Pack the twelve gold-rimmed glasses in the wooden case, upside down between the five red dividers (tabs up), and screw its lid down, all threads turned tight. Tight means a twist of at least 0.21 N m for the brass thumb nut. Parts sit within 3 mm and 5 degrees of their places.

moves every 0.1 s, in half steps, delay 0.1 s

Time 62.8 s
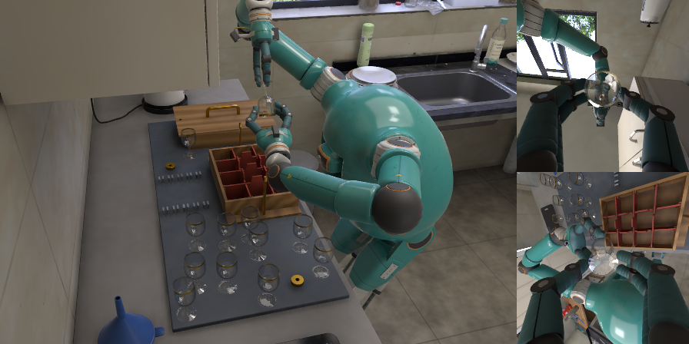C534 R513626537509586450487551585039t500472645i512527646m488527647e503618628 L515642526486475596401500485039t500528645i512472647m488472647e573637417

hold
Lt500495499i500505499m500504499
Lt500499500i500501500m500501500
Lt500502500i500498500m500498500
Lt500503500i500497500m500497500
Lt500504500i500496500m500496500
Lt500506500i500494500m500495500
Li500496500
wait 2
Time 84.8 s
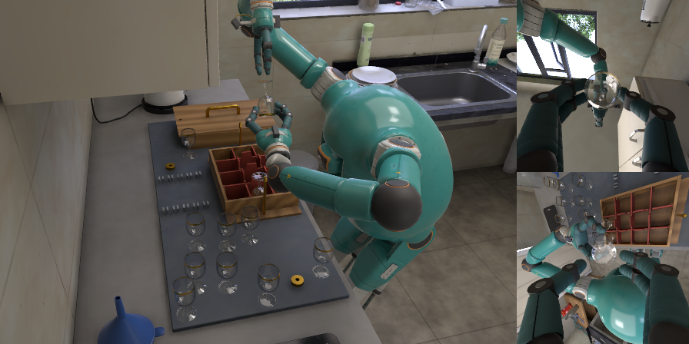C534 R513621540509586450487551585048t500467646i512532646m488532647e505616628 L515642526486474596401500485039t500528645i512473647m488472647e573636417

R499526489497498497500t500501500m500499500e497510510
R502522488t500504499i500497499m500497499
R503518489t500501500i500500501m500499500
R500512492i500499500
hold
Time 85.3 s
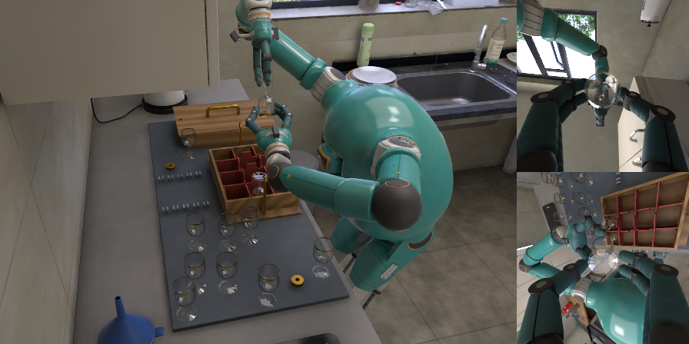C534 R513626537510585449487552584045t500469645i512531647m488530646e504618629 L515642526486474596401500485039t500528645i512473647m488472647e573636417

hold
Rt500504500i500496500m500496500
Rt500505500i500495500m500495500
Rt500505500m500495500
Rt500499500i500499500m500495500
Rt500502500i500499500m500499500
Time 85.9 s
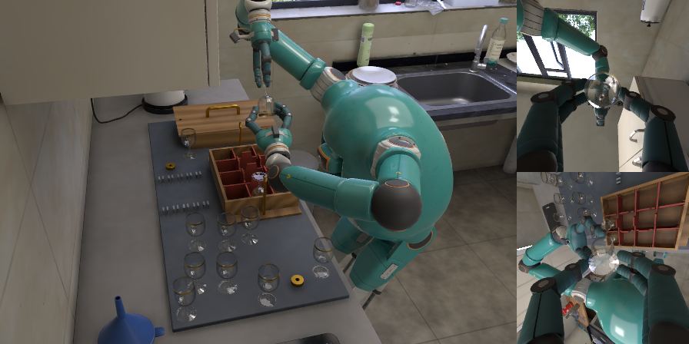C534 R513626537510585448487552584040t500471646i512528647m488528647e504618629 L515642526486474596401500485039t500528645i512473646m488472647e573636417

Rt500505498i500497499m500498499
Rt500506499m500499500
hold
hold
Rt500503499m500497499 Lt500495499i500504499m500504499
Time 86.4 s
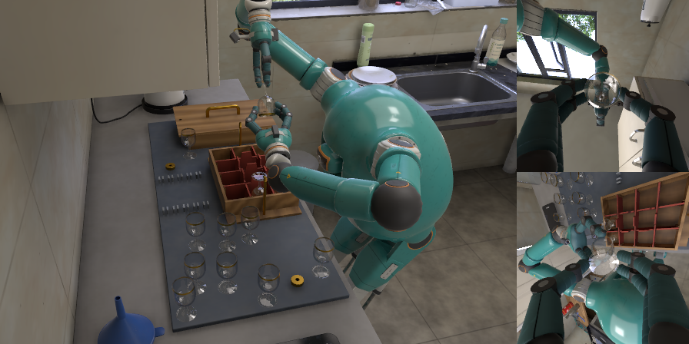C534 R513626537510585448487552584039t500472646i512528646m488528647e504618629 L515642526486474596401500485039t500528645i512473646m488472647e573636417

Lt500499500i500500501m500501500
Lt500502500i500498500m500498500
Lt500503500i500497500m500497500
Lt500504500i500496500m500496500
Lt500505500i500494500m500495500
hold
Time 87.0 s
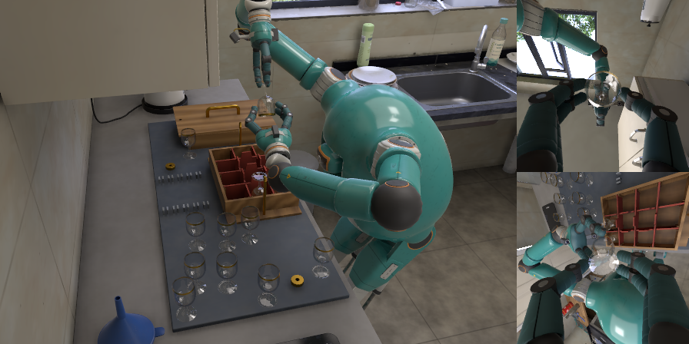C534 R513626537510585449487552584039t500472645i512527646m488527646e504618629 L515642526486474596401500485046t500532645i512469647m488468647e573636417

Lt500503500
hold
hold
L502500486t500504500i500497500m500497500
Rt500504500 L506498460
L512498439494498513500i500497500m500497500
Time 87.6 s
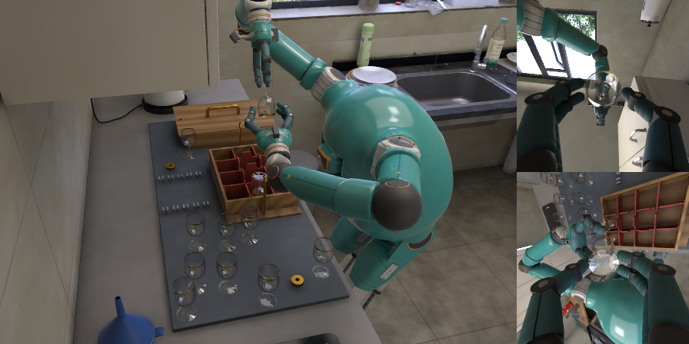C534 R513626537510585449487552584039t500472645i512527646m488527646e504618629 L515642524486474596401500485056t500537645i512464647m488464647e576636416

Rt500504499 L521498431482492532500
L526498437472488550500
L526498447467486561500
L525500453465486567500
L525500453464488569500
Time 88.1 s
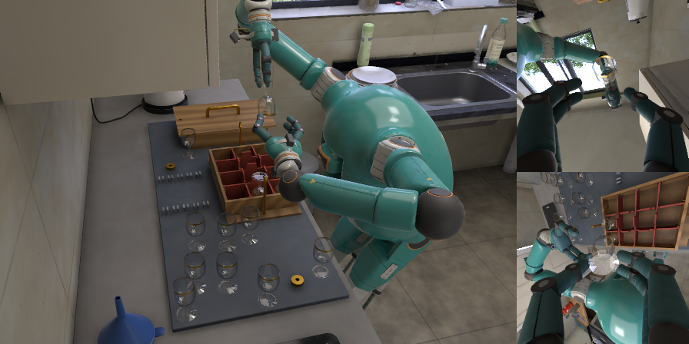C534 R513626537510585448487553584039t500472645i512527646m488527646e504618629 L520641509484487598408465481060t500539645i512462647m488462647e593638413

R497504497502504501500 L526502447463492568500
R488512490509512499500 L529504438461496567500
R481520480515518498500 L530506430461500567500e563520505
R473528471520524496500 L532508424459502567500e556526507
R468534467524530497500 L530510421459506567500
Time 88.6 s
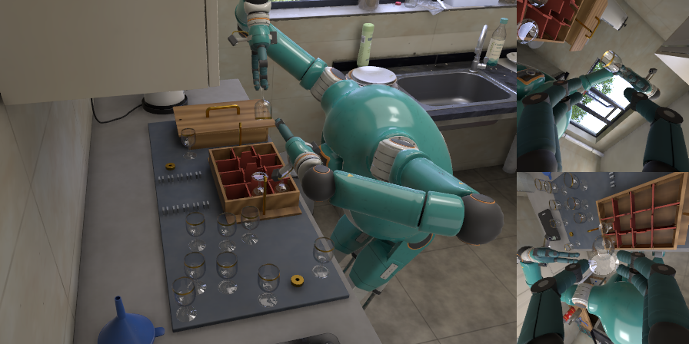C534 R510629535507588453494547588039t500472645i512527646m488527646e503617626 L528643493479510597450413498060t500539645i512462647m488462647e612642414

R464536466526532496500 L530512421459508565500
R464536466526532496500 L532514422457512564500
R464538466526532496500 L533516420456518562500
R464538466526532497500 L531518419457522560500e520520504
R462538466526532497500 L530518421457524560500e516522503
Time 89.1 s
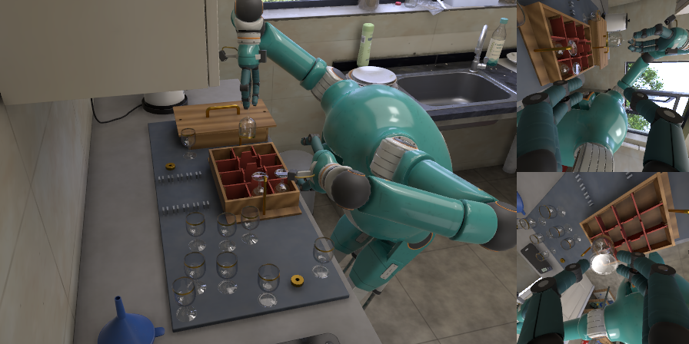C534 R501639526501597474522525594039t500472645i512527646m488527646e503613610 L536647472474533591510407536060t500539645i512462647m488462647e624647416

R464538466526532496500 L532522422455526559500e515518505
R466540467525530495500 L532524422455530557500e511516503
R473550473520526498500 L533526420455534553500e506516502
R481558482513516500500 L530528421455538551500e501516498
R490560493506508500500 L530536421454542549500e508506502
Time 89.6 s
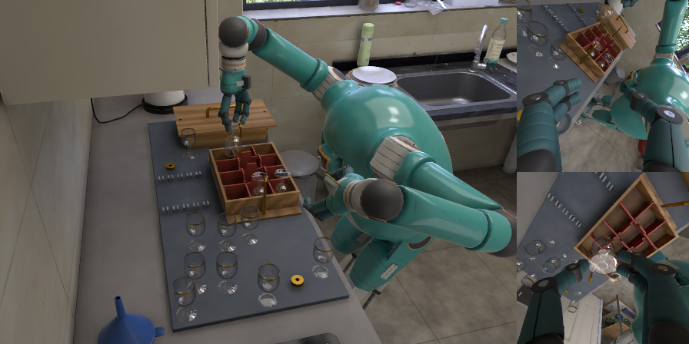C534 R493650518500600497548503588039t500472645i512527646m488527646e503614591 L545653450472554579564448557060t500539645i512462647m488462647e628652417

R497546497 L530542423454542549500e515500507
R499536502 L526560437461536540500
L516574461475524528500
L507580483488512513500
L501564496494504505500
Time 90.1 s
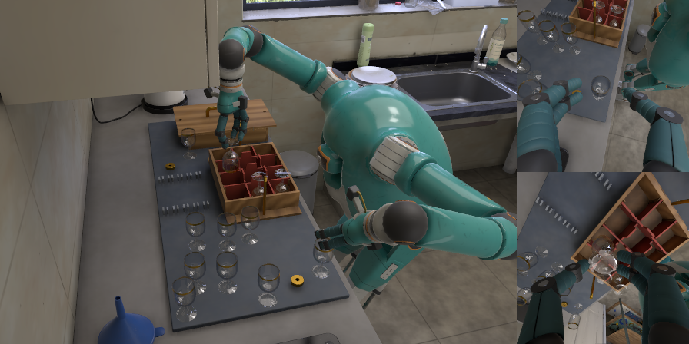C534 R491661517500600500551500586039t500472645i512527646m488527646e501618590 L552667432472570566591497542060t500539645i512462647m488462647e633656419

L500538500
R500500500
hold
hold
R499512498501500498500 L492514519e500508500
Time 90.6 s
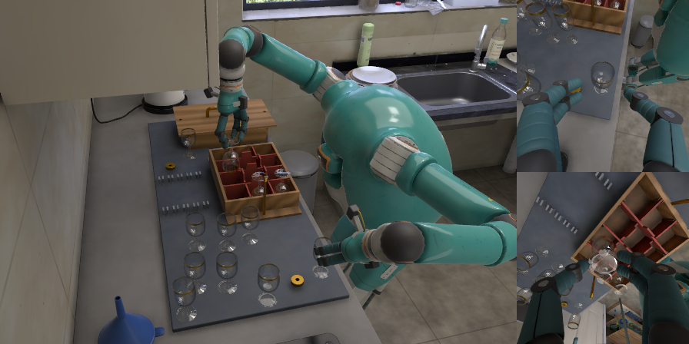C534 R491661517500600500551500586039t500472645i512527646m488527646e501618590 L552677431471571565592500540060t500539645i512462647m488462647e635658421

R499524498502500494500 L486530533e500512500
R499540498 L483536537
R498550499 L484534533t500496500i500503500m500503500
R498560499 L487530528
R500558500 L491522522t500497500i500503500m500503500
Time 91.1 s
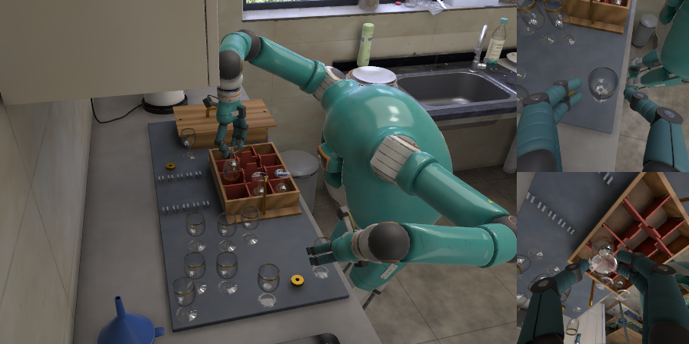C534 R491669517503600501551498586039t500472645i512527646m488527646e499621590 L549684438472571565592500540059t500539645i512463647m488462647e636659421

R500548500 L496512513t500495500i500505500m500505500
R500534500 L499506504t500495500i500505500m500505500
R500518500 Lt500495500i500505500m500505500
Lt500495500i500505500m500505500
Lt500495500i500506500m500505500
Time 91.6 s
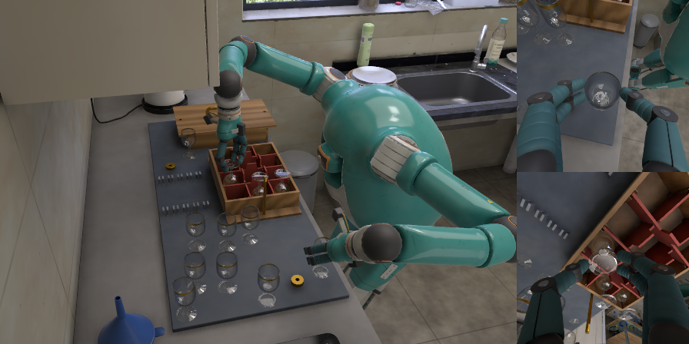C534 R491680517502600501551498586039t500472645i512527646m488527646e496626591 L547687441471571565591500540046t500532646i512469647m488468647e636660421

Lt500495500i500506500m500505500
Lt500499500i500501500m500501500
Lt500496499i500503499m500503499
Lt500492497i500506498m500506498
Lt500489497i500508498m500508498
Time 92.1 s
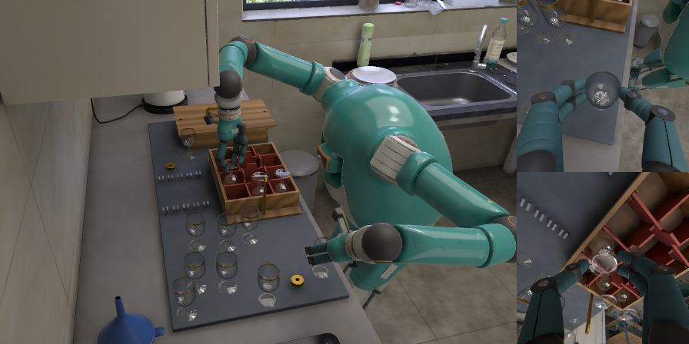C534 R491680517502600501551498586039t500472645i512527646m488527646e496626591 L547687441471571565591500540041t500530646i512472647m488471647e636660421

hold
Lm500508498
L500496500t500491498m500507498
R499504502 L500480500t500493499i500505499m500506499
R501506502 L500458500
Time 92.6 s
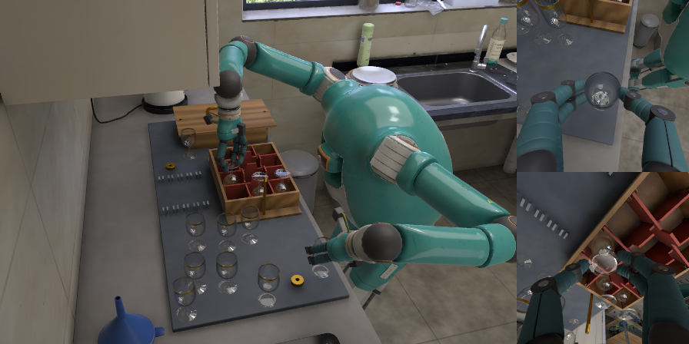C534 R491680517502600501551498586039t500472645i512527646m488527646e496626591 L547685441472571565592500540039t500529645i512473647m488471646e636659421

R501508502502500499500 L500432500
R500508500t500503500i500498500 L500414500e478488489
Rt500501500i500499500m500499500 L496402505504498495500t500491498i500506499m500507499e469486484
Rt500499500i500501500m500501500 L493400515509492490500t500490497i500507498
R500500500t500498500i500502500m500502500 L485420537524478476500t500489497i500508498m500508498
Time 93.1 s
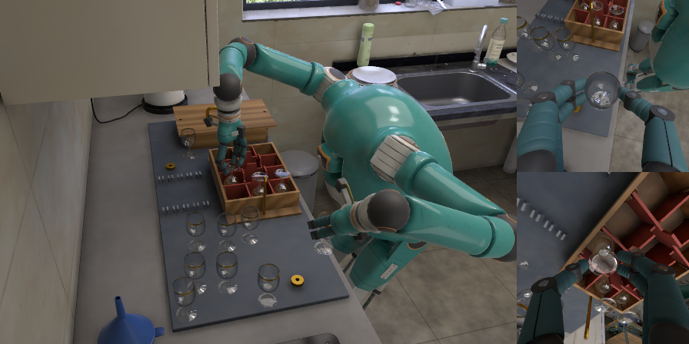C534 R491681517503600502551497586040t500471646i512528647m488527647e496627591 L547665442472570565591497542039t500529646i512472647m488471647e631656419

Rt500497500i500503500m500504500 L476446558537466461500
Ri500503500m500503500 L473462567543462455500m500509498
R500496500i500502500 L473470567546460453500
R500480500 L473474567544462451500
R502460501t500499500 L473474569545466449500e489494497
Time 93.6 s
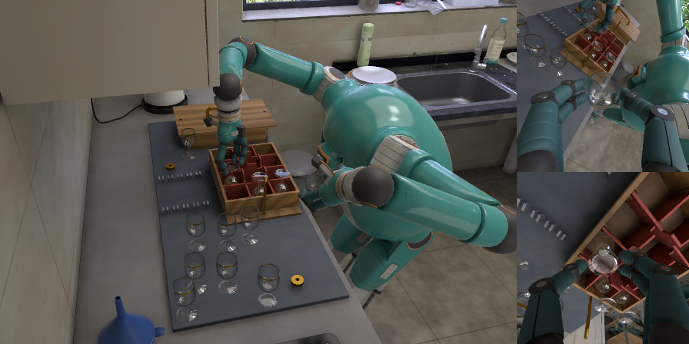C534 R491681517503600502551497586046t500468646i512531647m488531647e496627591 L541652458473555579565450557039t500528645i512472647m488471647e626649417

R502434501498500501500 L473476569544470444500
R505416506498498501500t500499500i500501500m500501500 L475480568545474443500
R516404517489488503500t500499500e518456529 L475482568543476442500
R528406532482476505500e516460557 L475484568543478442500
R536408540475470505500e513468575 L473484569541482439500
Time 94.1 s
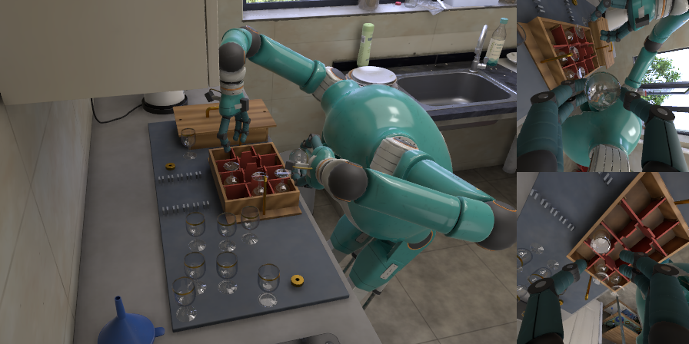C534 R493661519501600496546503589047t500467646i512532647m488531647e499619593 L534646477475534591513408538039t500528645i512472647m488471647e621646416

R538414545473466506500 L473488569542484438500
R540416546473464506500 L473490567540490437500
R540420546473464506500 L474494565540494437500
R541418544471466506500 L473492567540496437500
R538418545471466506500 L473494567538498436500
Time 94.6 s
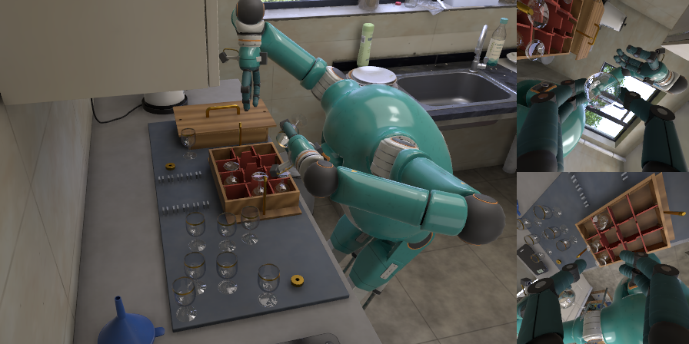C534 R504637531501596471515529595048t500467646i512532647m488532647e502614613 L526643495479512597455411501039t500528645i512472647m488471647e611641414

R537420543473466506500 L475496568536502436500
R534428540475470505500 L475498568537504434500
R527446529482476503500 L474500565537508434500
R517464520489484503500 L474502565534514435500
R508482509 L474504563533514439500e412488513
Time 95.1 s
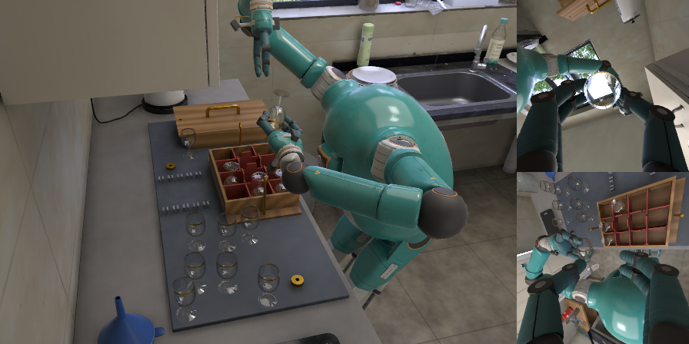C534 R513618540507587451488549586048t500467646i512532647m488532647e506614627 L519642515485487598409463481039t500528645i512472647m488471647e588637414

R501494502498498499500e505498506 L478502558530512444500t500491497i500507498m500508498
R500500500 L485500543524508457500t500490497i500508498m500509498
L489500528515506471500t500493499i500505499m500506499
L494500513508502486500t500493499
hold
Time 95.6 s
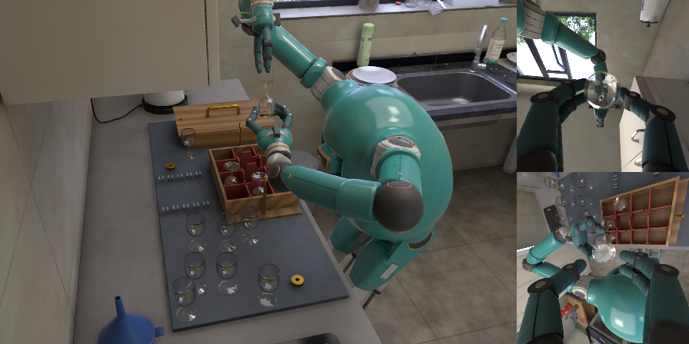C534 R513617541508587450487550586048t500467646i512532647m488532647e506614628 L515642526486475596401500485039t500529645i512473646m488471647e574636417

hold
hold
R498516493498500499500
R497528489496500499500
R496532486
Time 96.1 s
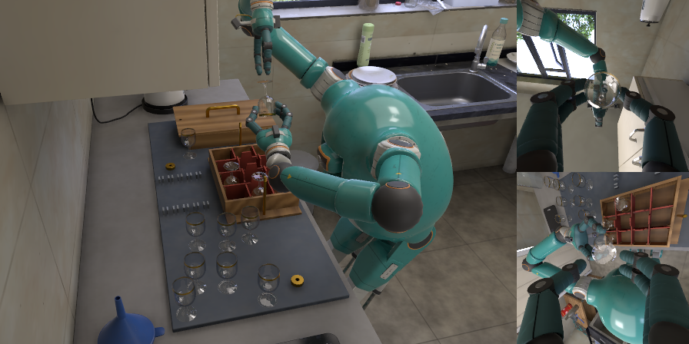C534 R513620540508586450487551585048t500467646i512532647m488532647e506614628 L515642526485474595401500485040t500529646i512472647m488471647e573636417

R498526487498500499500t500501500
R500524487t500504499i500497499m500497499
R501518490t500501500i500499500m500499500
R502510494
hold
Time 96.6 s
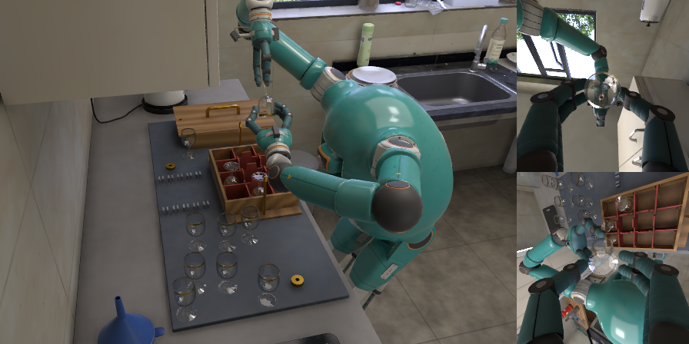C534 R513626537508585449487552585045t500469645i512530646m488530646e504618629 L515642526485474595401500485040t500529646i512472647m488471647e573636417

hold
R500500500t500504500i500496500m500496500
Rt500505500i500495500m500495500
Rt500505500m500495500
Rt500501500i500495500m500495500
Rt500503499i500498500m500498500
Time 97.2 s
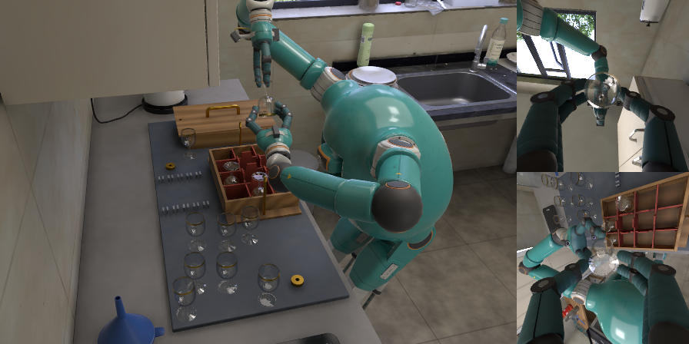C534 R513626537508585449487552585040t500471646i512528647m488528647e504618629 L515642526485474595401500485040t500529646i512472647m488471647e573636417

Rt500505498m500498499
Rt500507498i500498499m500498499
Rt500506499m500497499
Rt500505499i500496499
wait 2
Lt500496499i500503499m500503499
Lt500501500i500501500m500501500
Lt500502500i500498500m500498500
Lt500503500i500497500m500497500
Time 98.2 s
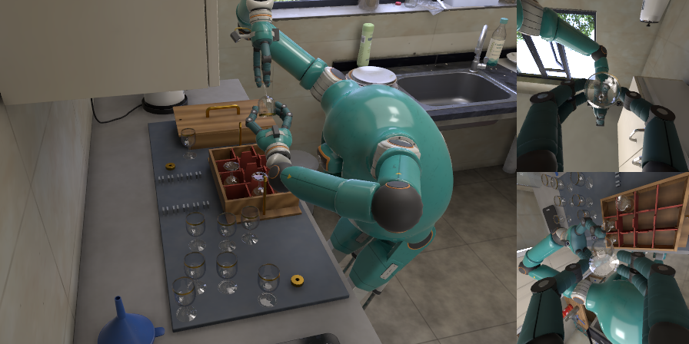C534 R513626537508585449487552585039t500472645i512528647m488528647e504618629 L515642526485474595401500485041t500530646i512472646m488471647e573636417

Lt500503500i500496500m500496500
Lt500505500i500494500m500495500
hold
hold
hold
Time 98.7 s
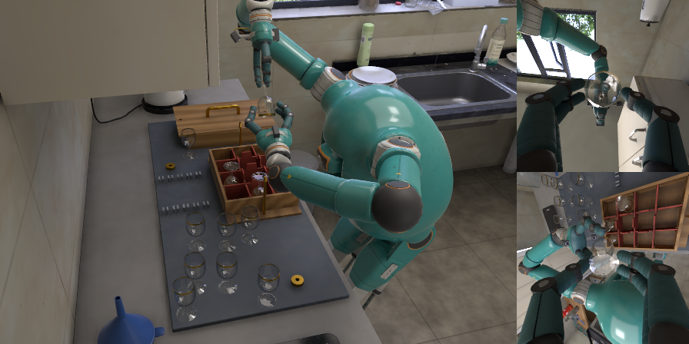C534 R513626537508585449487552585039t500472645i512528647m488528647e504618629 L515642526485474595401500485053t500535646i512466647m488466647e573636417

hold
L502500486t500503500i500497500m500497500
L507498462
L507498442493496510500t500503500i500497500m500497500
L502498432479484527500
L498498439470474543500
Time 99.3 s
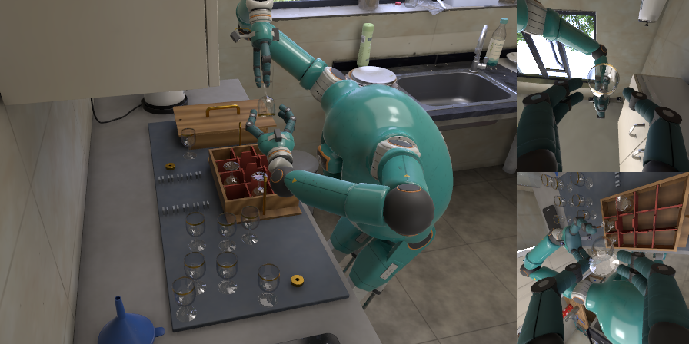C534 R513626537508585449487552585039t500472645i512528647m488528647e504618629 L516641519485475596401497483058t500538646i512463646m488463647e580637415

L494498450463468552500
L492498458460468555500
L491500460458466556500
R499504498502504499500 L491502455456468556500
R497512491509510499500 L493502448452472554500
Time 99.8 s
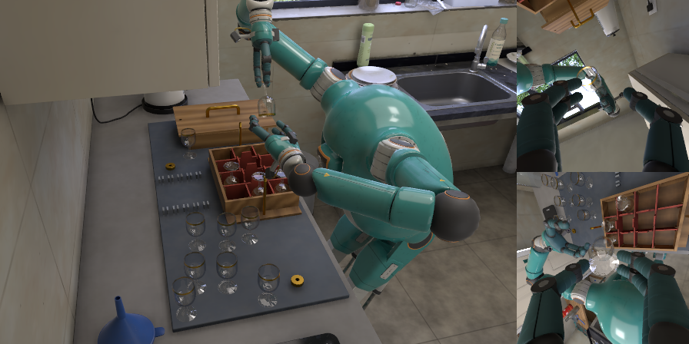C534 R513626537508585449487552584039t500472645i512528647m488528647e504618629 L514642505464496593422446468059t500539646i512462646m488462647e600638413

R495522484516518496500 L494504438447476551500
R494530477520524496500 L492508429442478547500e555516506
R493534475523530494500 L492510424439480544500
R492536472525532495500 L494510425437482541500
R490538472526532496500 L494512423434486538500
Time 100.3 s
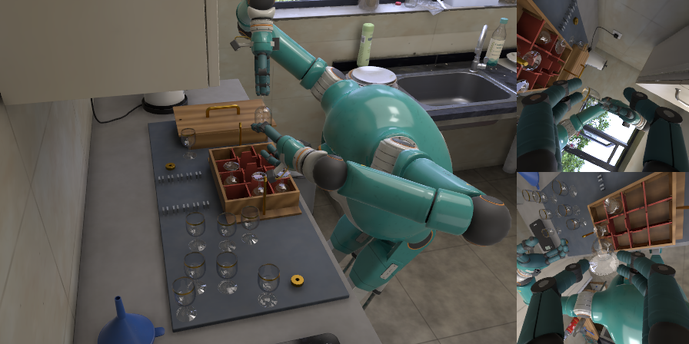C534 R511633532502593463508537593039t500472645i512528647m488528647e504613618 L511644485439520577467406498059t500539646i512462646m488462647e618642415

R492538472526532496500 L493514420431490535500
R490538472526532496500 L492518418429494528500
R490538472525532495500 L492520418426496523500
R490540472525532495500e507488442 L492522418425500521500
R491542474525530495500 L490524415424504517500e502500501
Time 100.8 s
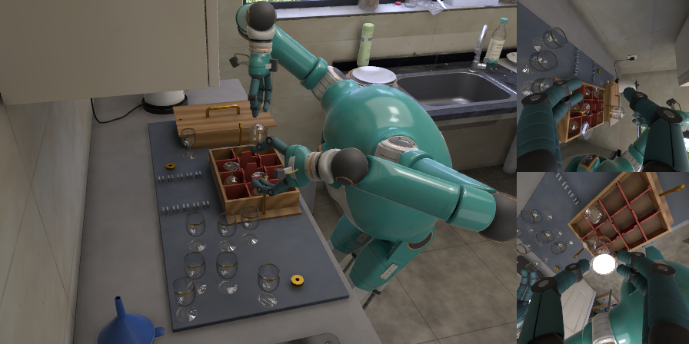C534 R508644525499599486537513592039t500472645i512528647m488528647e505610602 L509649463426543551492418557059t500539646i512462646m488462647e624641418

R494548479520524496500 L489528413424508510500
R494560486513516498500 L488532410424512502500
R496558493506508500500 L488538410423516498500
R498550499502504501500 L487548412426518494500
R500532500 L491562428439514494500
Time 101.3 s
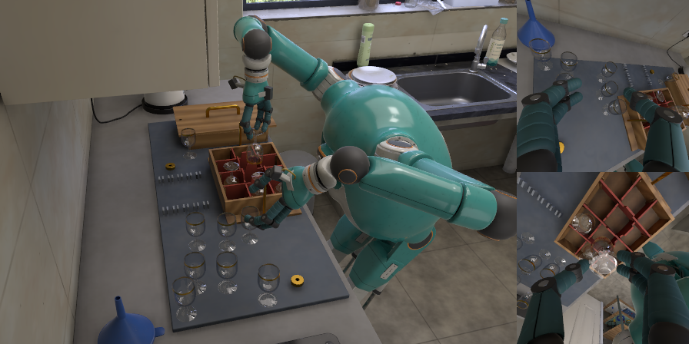C534 R507658521500600500552500586039t500472645i512528647m488528647e503613595 L506658438427565521506475597059t500539646i512462646m488462647e620640417

L493578454462508495500
L494578477480504498500
L496560493e502506499
L500536500
L499514502
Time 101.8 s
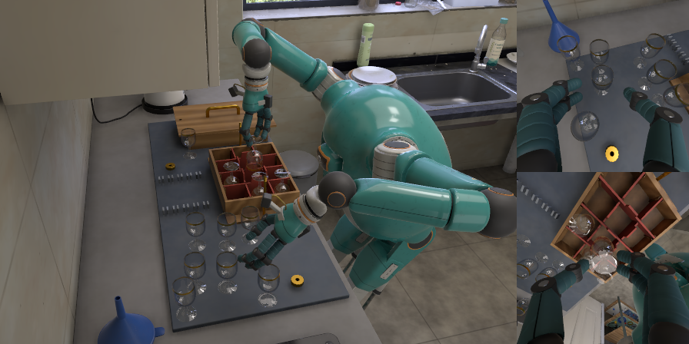C534 R507661521500600500552500585039t500472645i512528647m488528647e502614595 L504675429430571508511500599059t500539646i512462646m488462647e620639417

hold
hold
hold
R498510499503500497500 L483516501
R496520499506500495500 L466532502
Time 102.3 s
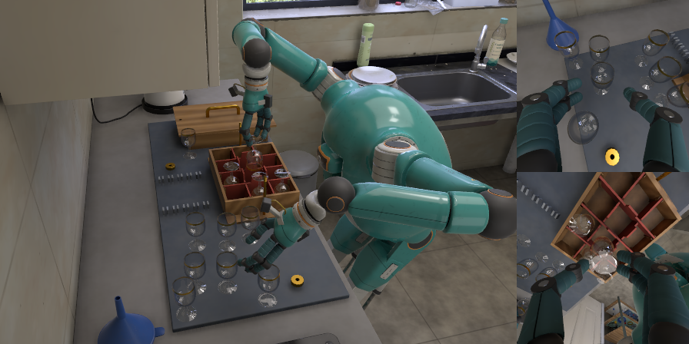C534 R507661521500600500552500585039t500472645i512528647m488528647e502614595 L504677429429570508511500599059t500539646i512462646m488462647e620640417

R495538496506500495500 L459538504
R499550498502500499500 L463536503t500497500i500503500m500503500
R500558500 L470530503t500496500
R499556502e489518503 L476522503i500503500m500503500
R499548502e491514501 L487512502t500495500i500505500m500505500
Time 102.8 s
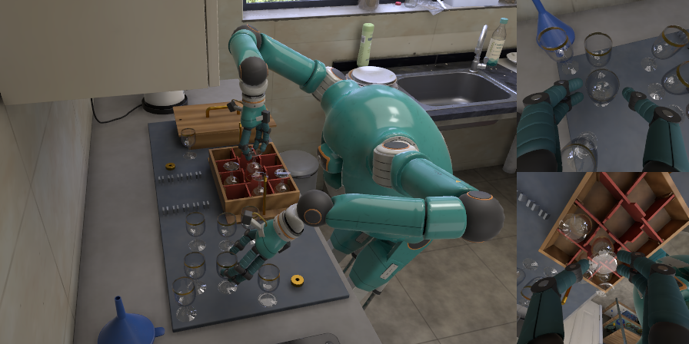C534 R507673521502600503552496585039t500472645i512528647m488528647e500619594 L494686430430571508511500599055t500536646i512464647m488464647e610639414

R500534500e493512502 Lt500495500i500505500m500505500
R500520500e496508501 Lt500495500i500505500m500505500
Lt500494500i500505500m500505500
Lt500494500i500505500m500505500
Lt500494500i500505500m500506500
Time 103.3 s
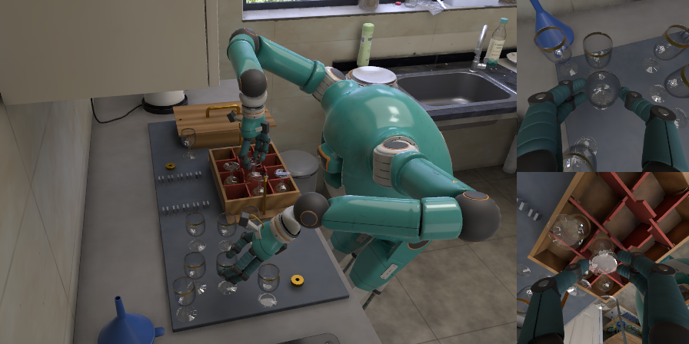C534 R506680521502600503552496585039t500472645i512528647m488528647e498621594 L493687431430571508511500599041t500529646i512471647m488471647e609639414

Lt500498499i500501499m500502499
Lt500494498i500504499m500505499
Lt500490497i500507498m500507498
Lt500489497m500508498
Li500508498m500509498
hold
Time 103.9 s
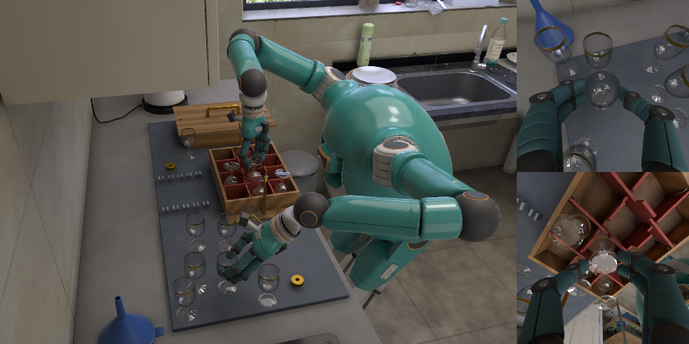C534 R506680521502600503552496585039t500472645i512528647m488528647e498621594 L493687430430571508511500599039t500528645i512471646m488471647e609639414

L500496500
R502502499 L500480500
R502506499502500501500 L500460500
R502508499 L500434500
R500508500t500503499i500497499 L500414500
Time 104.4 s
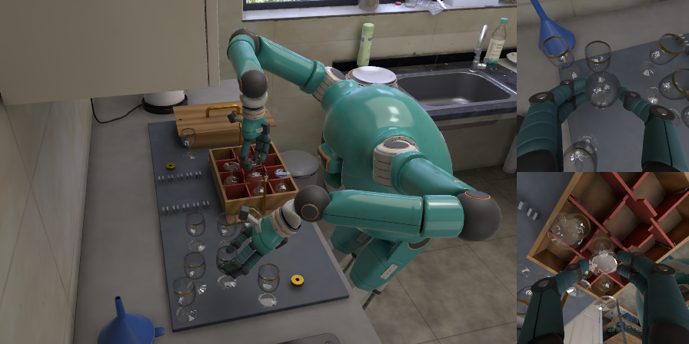C534 R507680521502600504552496585039t500472645i512528647m488528647e498621593 L493681430430571508511500599039t500528645i512472646m488471647e609639414

Rt500501500i500499500m500499500 L500402506506498500500
Rt500499500i500501500m500501500 L503402518515496500500
Rt500498500i500502500m500503500 L512418543536492505500
Rt500497500i500504500m500504500 L518440570556486507500
Ri500503500 L522458584569482506500
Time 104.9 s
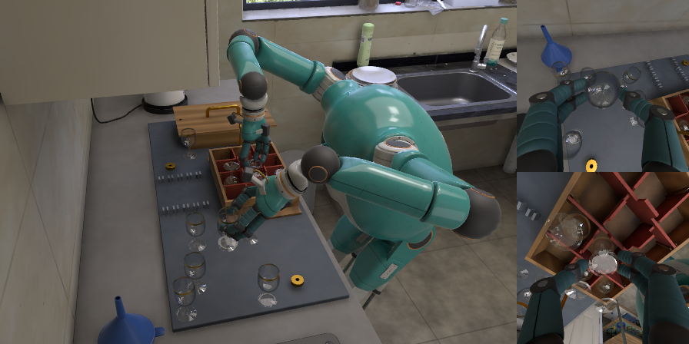C534 R507681521502600504552496585042t500470645i512529647m488529647e498622593 L495658437428567518507481598039t500528645i512472646m488471647e609638414

R500496500t500498500m500501500 L522466586574484504500e532512504
R500480500 L520472586576488498500e525514501
R500458500t500499500 L521474584573492493500
R502432501 L519476581573494487500
R503416505498496501500t500499500m500501500 L520482579573498480500
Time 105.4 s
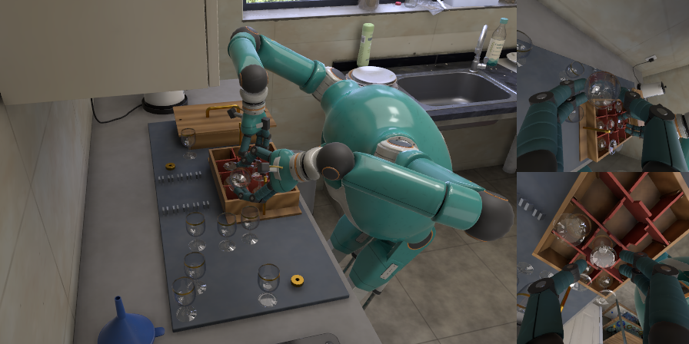C534 R507673521502600504552496585047t500468645i512531647m488531647e500618593 L501648463425544550492420559039t500528645i512472646m488471647e616640415

R505406516489486503500 L518482579572502478500
R508406528480474504500 L516484578570506475500
R512410537474468504500 L516486578568510469500
R511414539471466506500e511484572 L517488576564512463500
R512418537471464506500e513488573 L515490574562516460500
